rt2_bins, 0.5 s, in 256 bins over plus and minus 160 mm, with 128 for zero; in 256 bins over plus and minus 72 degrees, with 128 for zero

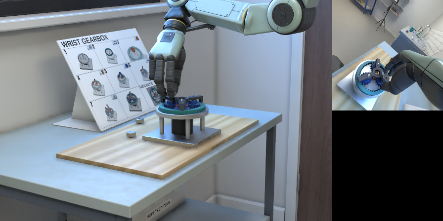R 512 126 143, 0 2 -100, -27 96 2, 29, tips 19 32 149, 31 80 150, 8 81 150, -13 48 80. Camera -422 1288 451, 62 -75 -24, -78 -63 -2

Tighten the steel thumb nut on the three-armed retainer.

0 128 128 128 128 128 130 195 128 129 128 128 128 128 128 125 127 128 128 128
